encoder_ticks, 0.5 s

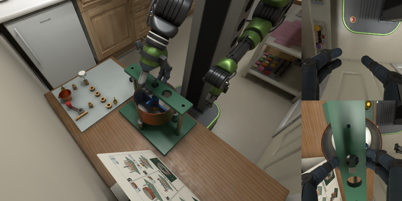R joints -47 18 105 -28 -94 -142, 467 114 1023, -1 0 -100, -100 2 1, 46, tips 0 -31 145, 12 32 147, -12 32 146. L joints 0 -32 103 0 -110 0, 153 221 726, 0 0 -100, -100 1 0, 36, tips 0 27 146, 12 -26 147, -12 -26 147. Torso joints 695. Base. Camera 725 387 1429, -39 -46 -80, -72 70 -4
1516,2257,3238,1727,984,436,46,0,-31,145,12,32,147,-12,32,146,2045,1682,3216,2048,791,2047,36,0,27,146,12,-26,147,-12,-26,147,695,0,0,2048

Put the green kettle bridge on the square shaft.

1515,2253,3236,1726,989,439,31,0,-13,140,12,18,143,-12,16,143,2045,1682,3216,2049,792,2047,36,0,27,145,12,-26,147,-12,-26,147,695,0,0,2048
